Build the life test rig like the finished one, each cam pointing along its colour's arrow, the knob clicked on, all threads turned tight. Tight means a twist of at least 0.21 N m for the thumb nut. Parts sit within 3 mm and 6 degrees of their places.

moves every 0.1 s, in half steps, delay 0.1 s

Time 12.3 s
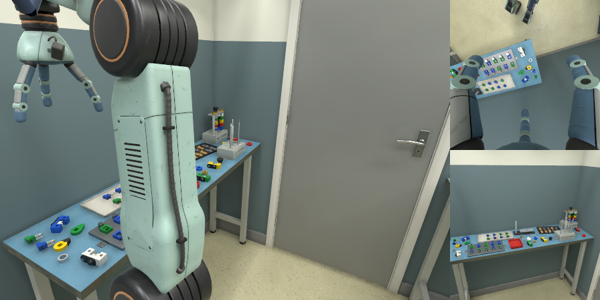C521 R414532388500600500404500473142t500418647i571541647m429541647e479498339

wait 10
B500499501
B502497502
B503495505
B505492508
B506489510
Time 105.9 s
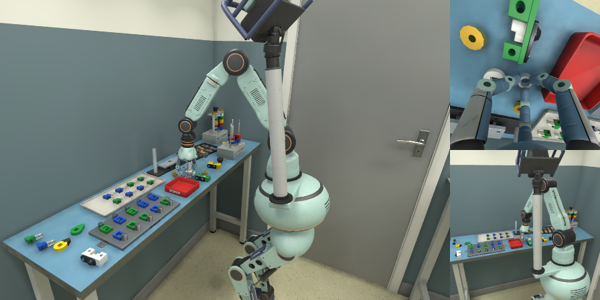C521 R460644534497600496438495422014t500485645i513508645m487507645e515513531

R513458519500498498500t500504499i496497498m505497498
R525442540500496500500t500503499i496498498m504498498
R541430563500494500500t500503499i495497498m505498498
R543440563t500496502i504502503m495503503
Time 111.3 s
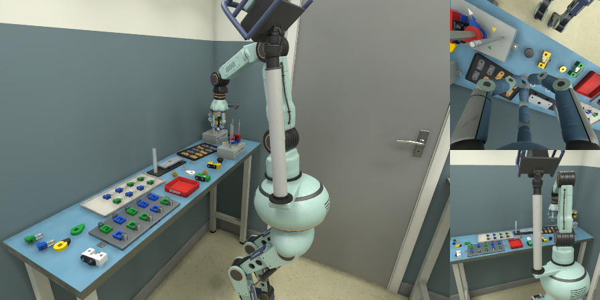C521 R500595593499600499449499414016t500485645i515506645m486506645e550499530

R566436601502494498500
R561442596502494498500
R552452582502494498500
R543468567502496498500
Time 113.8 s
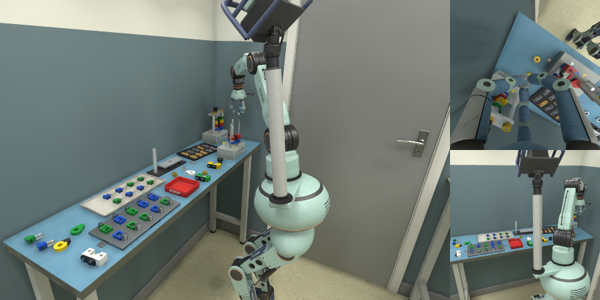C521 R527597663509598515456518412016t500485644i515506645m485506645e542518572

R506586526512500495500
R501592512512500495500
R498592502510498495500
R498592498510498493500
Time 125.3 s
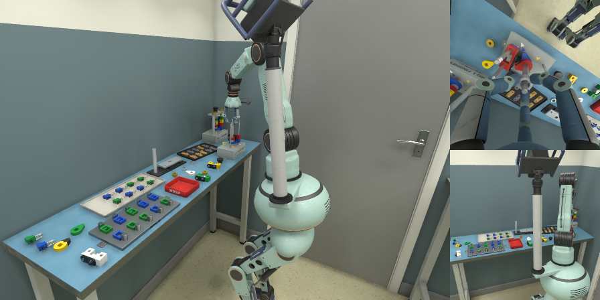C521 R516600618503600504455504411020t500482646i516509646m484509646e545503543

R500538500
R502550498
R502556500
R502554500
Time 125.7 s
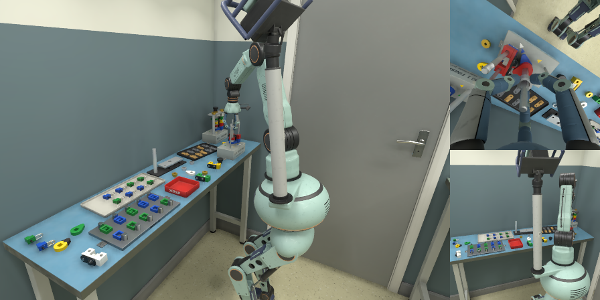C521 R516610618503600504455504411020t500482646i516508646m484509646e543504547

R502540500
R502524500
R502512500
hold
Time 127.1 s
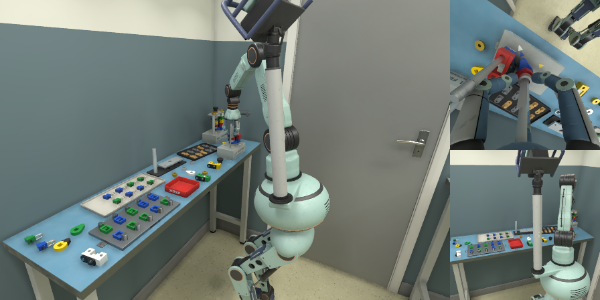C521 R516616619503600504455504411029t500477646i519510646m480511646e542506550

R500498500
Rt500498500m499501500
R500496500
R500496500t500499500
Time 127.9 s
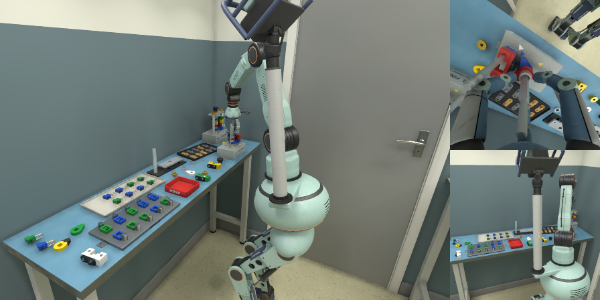C521 R516611618503600504455504411033t500475647i521512646m479512646e543505547

R500418500t500492500i507504500m493504500
R500414500
R498408500500504500500
R498402502500514500500
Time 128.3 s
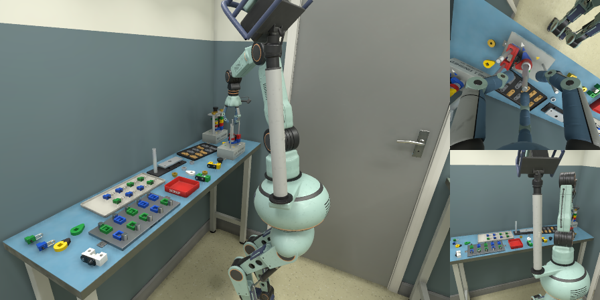C521 R516592618502600504454505411047t500468647i527516646m473515646e547502540

R498396504498526502500
R497388510498536502500
R496398520500536502500
R493432535500530500500
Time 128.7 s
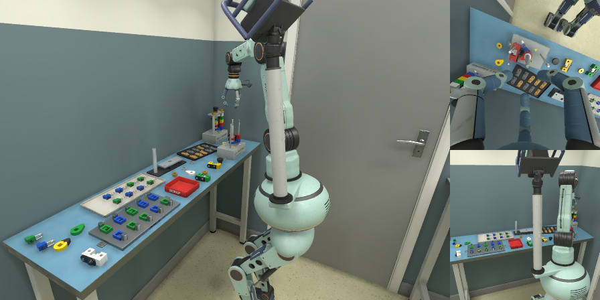C521 R515569620502600504435504424049t500467647i528516646m472516646e548501539

R486464555498528500500
R480488580498530502500
R476500602500534502500
R473504618500540502500
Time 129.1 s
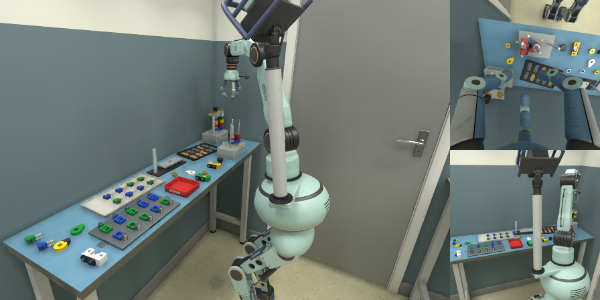C521 R511564636502600502419503441049t500467647i528516646m472516646e542508555

R472506614500540502500
R477508596500532502500
R485526569502528502500
R491558545502530502500
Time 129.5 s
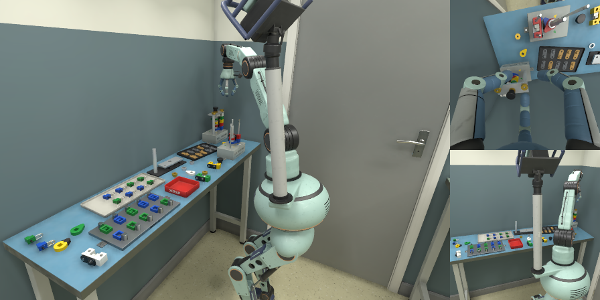C521 R507566657501600501407502464049t500467647i528516646m472516646e537523577

R494590525500534502500
R495618514500538502500
R499630508500542500500
R500636504500546500500
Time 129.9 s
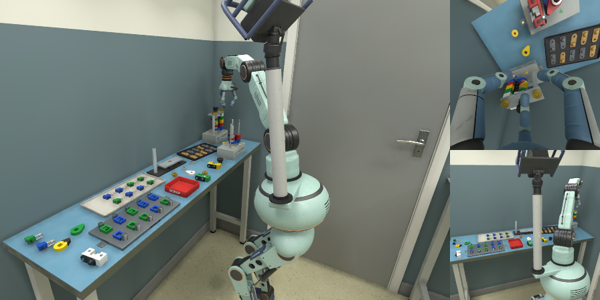C521 R506590661501600501400501491049t500467647i528516646m472516646e536526579

R500634500502546502500
R500632498502544502500
R500630498500544502500
R500618500500540500500
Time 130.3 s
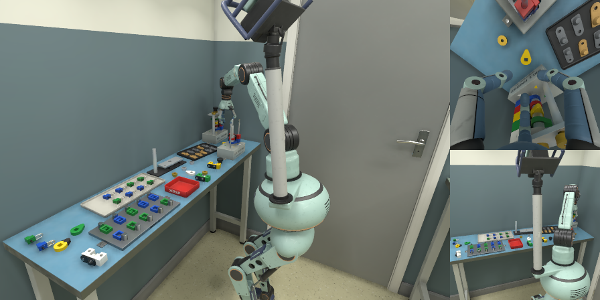C521 R506618661500600500403500525049t500467647i528516646m472516646e533530583

R502596500500532500500
R502568500500522500500
R500540500500512502500
R500526500
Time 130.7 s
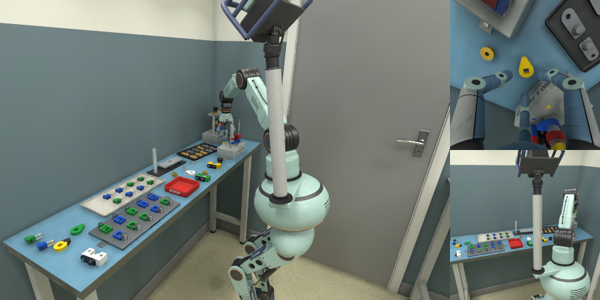C521 R506634661500600500409500542049t500467647i528516646m472516646e532535587

R500514500
R500508500
R500504500
hold
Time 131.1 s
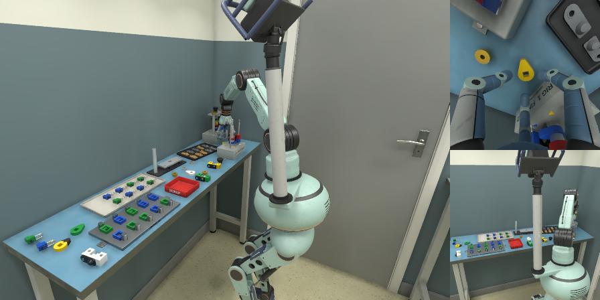C521 R506637661500600500409500542049t500467647i528516646m472516646e532536587

R500500500
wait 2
R500504500
R500510500
R498520500
R496528500
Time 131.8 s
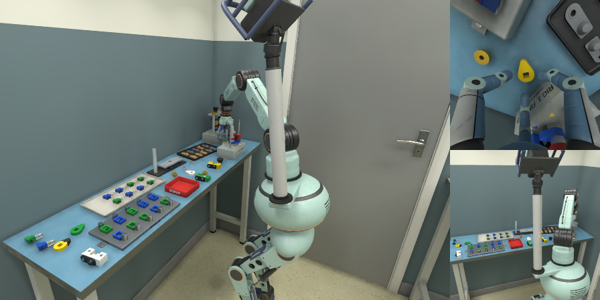C521 R506638661500600500409500542049t500467647i528516646m472516646e531537588

R498530500
R500530500t500506500i495497500m505497500
R500522500t500512500i490494500m510494500
R498514500t500512500
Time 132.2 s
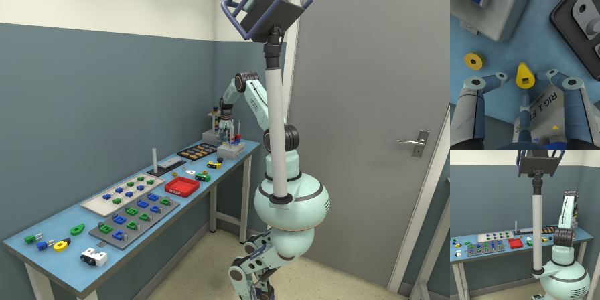C521 R505645661500600500409500542044t500470647i526515646m474515646e530540590

Rt500503499i497498499m503498499
Rt500507497i491495496m509495496
Rt500513493i483491491m517491491
R500502500t500516493i480489490m520489490
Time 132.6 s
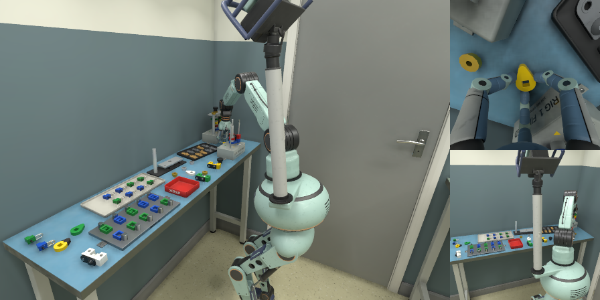C521 R505646661500600500409500542032t500476646i521512646m479512646e530540590

hold
hold
R500488500m519491490
R500474500
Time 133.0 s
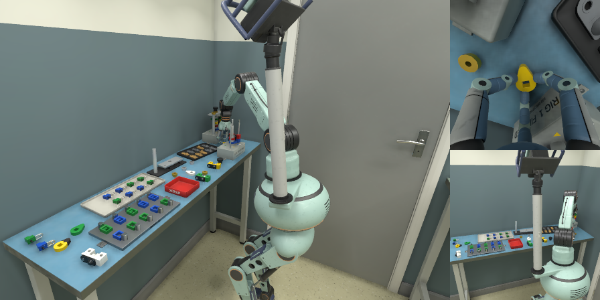C521 R505646661500600500409500542030t500478646i521512646m480511646e530540590

R500450500
R502426498
R503402492
R503384484
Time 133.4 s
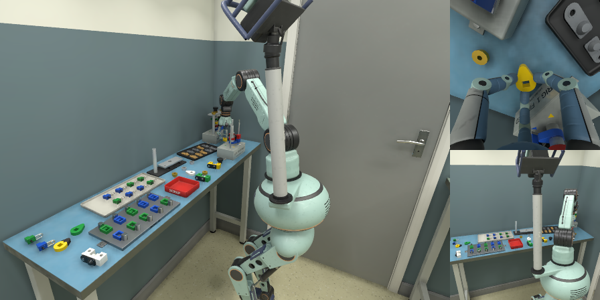C521 R505633660500600500409500542030t500478646i521512646m480511646e532533585

R506380471500498498500
R509382459
R514388443
R519398428
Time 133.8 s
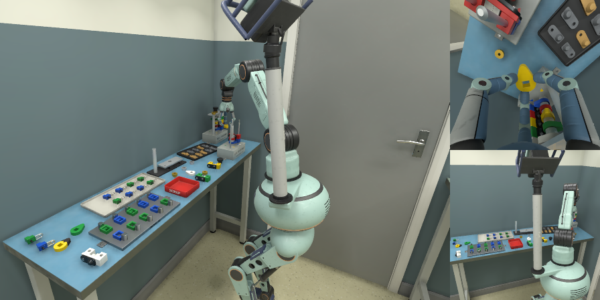C521 R507607653500600501409500541030t500478646i521512646m480511646e536520572

R522408412
R525420402
R525430400
R523438406498498500500
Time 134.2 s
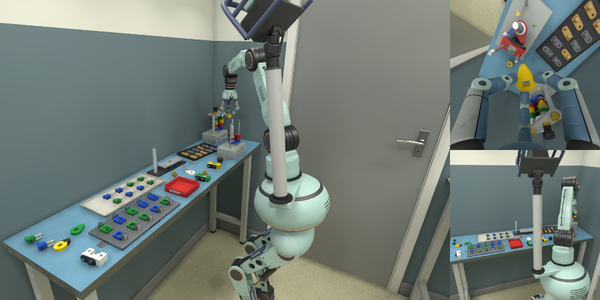C521 R512588634500600501409500541030t500478646i521512646m480511646e543506552

R518456422
R514478443i481488490m519492491
R508504467
R503522488
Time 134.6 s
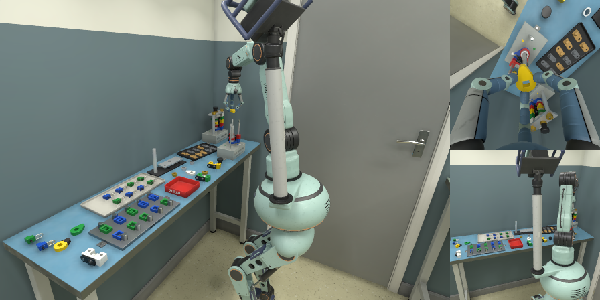C521 R516581619500600501409500540030t500478646i521512646m480511646e547501539

R500524500
R498518502
R500512500
hold
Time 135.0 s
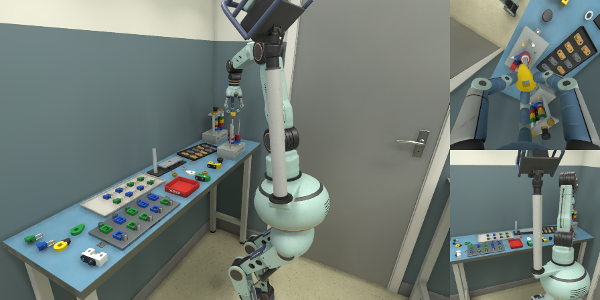C521 R516585618500600500409500540030t500478646i521512646m480511646e547502540

R500502500
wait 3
R500502500
R500506500498500500500
R500510500
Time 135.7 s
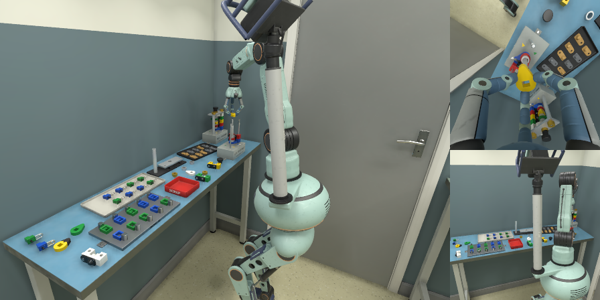C521 R516586618500600500409500540030t500478646i521512646m480511646e547502541

R502512502498500500500
R502512500
R502512500
R500512500
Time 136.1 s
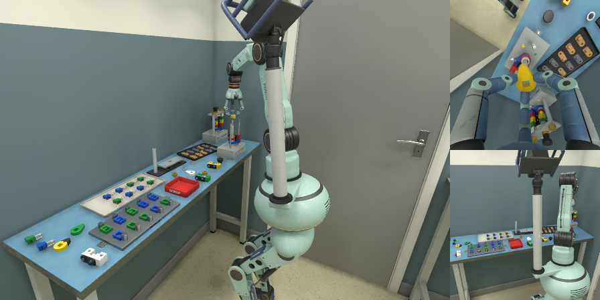C521 R516588618500600499408500540030t500478646i521512646m480511646e546502542

R500510500498500500500
R500510500t500513494i480489489
R500512500
R500512500
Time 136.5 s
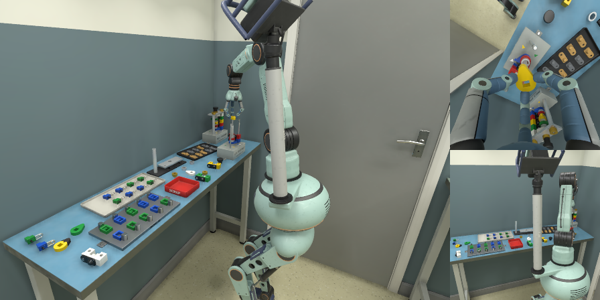C521 R516591618500600498408501540030t500478646i521512646m480511646e546503543

R500510500
R500510500
R500512500
R500512500
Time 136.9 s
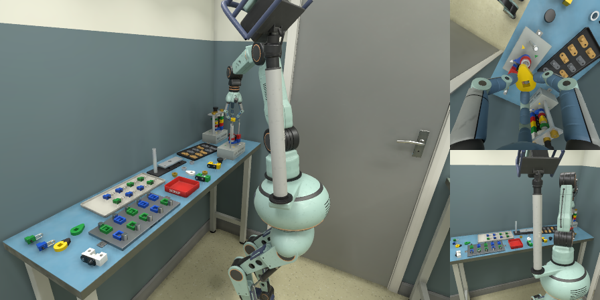C521 R516593618500600498408501540030t500478646i521512646m480511646e546503543

R500512500
R500512500
R500510500
R500510500
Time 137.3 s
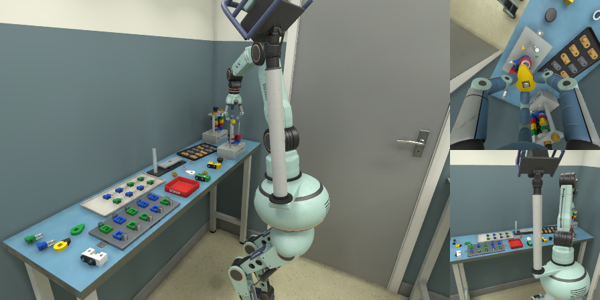C521 R516596618500600498408501540030t500478646i521512646m480511646e545503544

R500512500
R500512500
R500512500
R500512498
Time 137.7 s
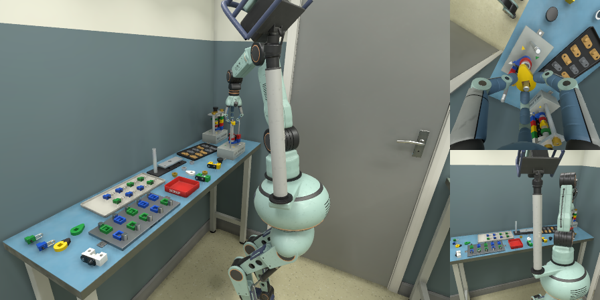C521 R516598619500600498408501540030t500478646i521512646m480511646e545503545

R500512498
R500510500
hold
hold
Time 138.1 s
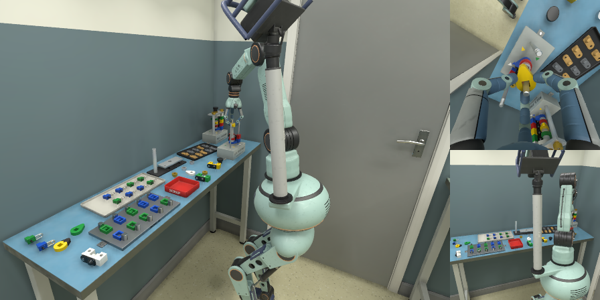C521 R516601618500600498408501540030t500478646i521512646m480511646e545504546

hold
R500506500
R500514500
R500524500
R500530500
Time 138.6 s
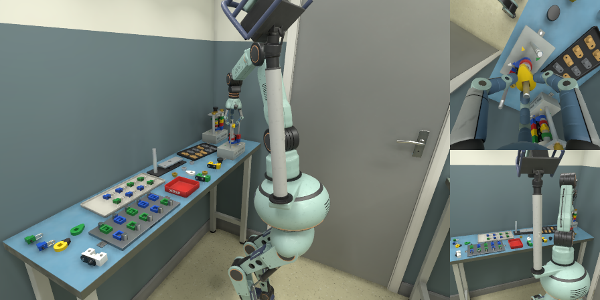C521 R516603618500600498408501540030t500478646i521512646m480511646e544504547

R500526500
R500518500
hold
R500502500
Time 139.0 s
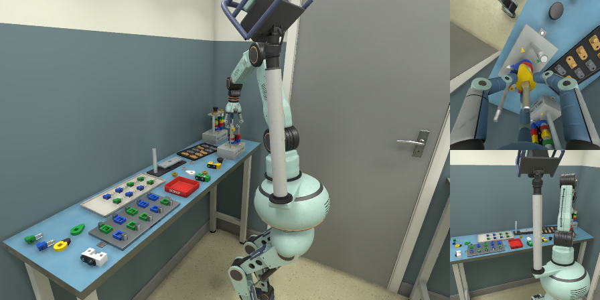C521 R516608619500600498409501540030t500478646i521512646m480511646e544505548

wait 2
Rt500507497i489494495m510496496
R500498500t500501500i499500500m501500500
Rt500498500i502501500m498501500
R500496500t500496500i503502500m497502500
R500496500t500496500i503501500m497502500
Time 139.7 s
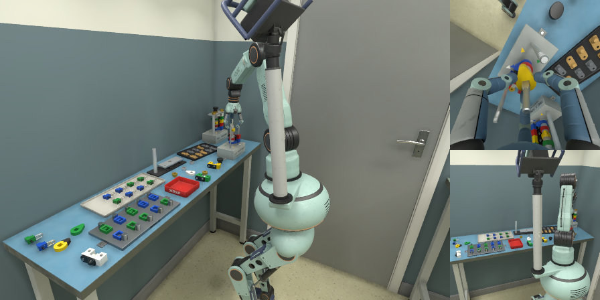C521 R516607619500600498409501540035t500476646i523513646m478512646e544505548

R500494500i502501500
R500484500t500497500m498501500
R500470500t500495500i503502500m496502500
R500448500t500495500m496502500
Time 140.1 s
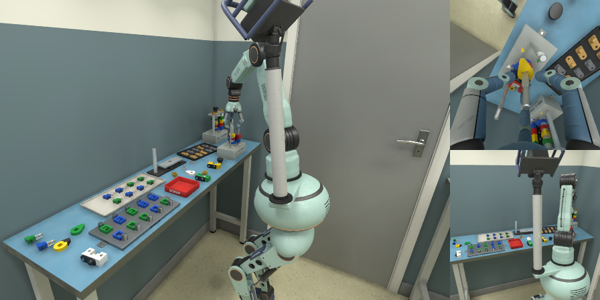C521 R516605618500600498408501540041t500472646i525514646m476514646e544504547

R500430498500498500500i503502500
R496426494500496500500
R489438483500492500500
R471462454500484500500
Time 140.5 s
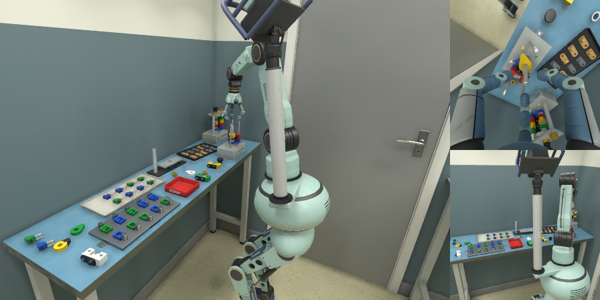C521 R515590617500600498408500538049t500468646i528516646m472516646e547502541

R452488425500478500500
R437508402500472500500
R430520393500468500500
R428532389500466502500
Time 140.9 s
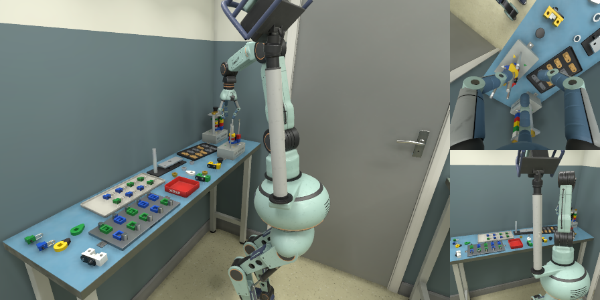C521 R504589601500600499402501521049t500468646i528516646m472516646e550500531

R430540391498464502500
R434554397498466502500
R439572404500466500500
R455596429500466500500
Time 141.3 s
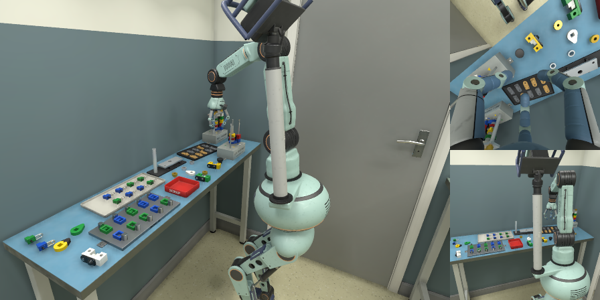C521 R490599578500600500400500496049t500468646i529516646m472516646e550499529

R471616454498466502500
R486620477498468502500
R495612492500472502500
R500582500500480502500
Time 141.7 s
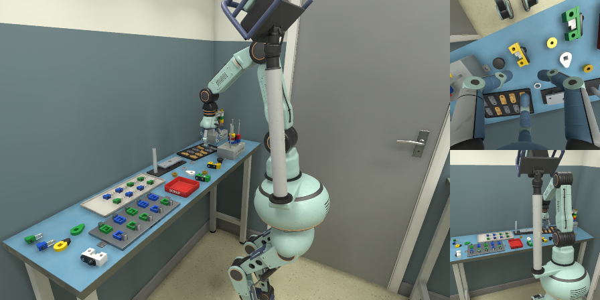C521 R485622569501600500404501472049t500468646i529516646m472516646e538503535

R502554500500486500500
R502534500
R500522500
R500512500
